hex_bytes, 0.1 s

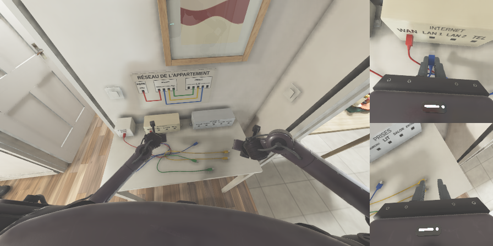R 294 593 300, 17 87 47, 95 -1 -32, 30. L -168 693 418, -7 82 57, 99 0 12, 14. Base. Head 5 52. Camera 738, 0 79 61, 100 0 0

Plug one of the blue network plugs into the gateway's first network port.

800800800800800800BAA81B7FA810800800800FFF800800800800800
